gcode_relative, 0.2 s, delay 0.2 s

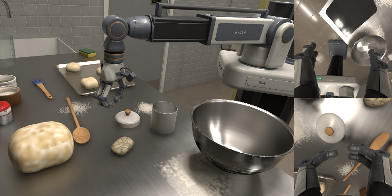R 372 -675 64, 3 -1 -100, 93 -36 3, 22, tips 0 -21 128, 12 18 129, -12 18 129. L 577 -106 331, 0 0 -100, 0 -100 0, 126, tips 0 75 145, 12 -74 147, -12 -74 147. Camera 980 -473 417, -88 -13 -45, -18 98 8

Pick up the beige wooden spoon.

T1 G91 G1 X14.7 Y-39.1 Z-3.7 A-0.9 B-1.4 C-11.5 S23.2
T1 M100 (thumb) 0.0 -3.3 1.8
T1 M100 (index) 0.0 4.2 1.8
T1 M100 (middle) 0.0 3.9 1.7
T2 G91 G1 X0.1 Y-0.4 Z-0.1
